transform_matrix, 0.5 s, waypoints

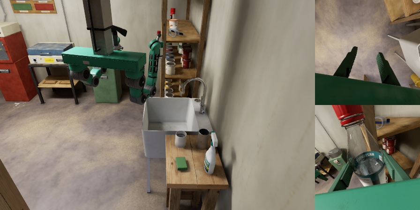R 508 -284 562, 98 11 -18, 11 -99 0, 73. L 626 195 297, 10 0 -99, -51 -86 -5, 53. Base. Camera -1289 -743 1059, 82 21 -53, 26 -97 1
right matrix: 0.175 0.111 0.978 0.508 0.024 -0.994 0.109 -0.284 0.984 0.004 -0.177 0.562; gripper: 0.073
left matrix: 0.853 -0.513 0.101 0.626 -0.515 -0.857 -0.002 0.195 0.088 -0.050 -0.995 0.297; gripper: 0.053
base: 0.000 0.000 0.000

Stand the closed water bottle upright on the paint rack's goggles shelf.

right matrix: 0.173 0.112 0.978 0.507 0.024 -0.994 0.110 -0.284 0.985 0.005 -0.175 0.563; gripper: 0.058
left matrix: 0.853 -0.513 0.099 0.626 -0.515 -0.857 0.000 0.194 0.085 -0.051 -0.995 0.297
base: 0.025 0.011 0.104
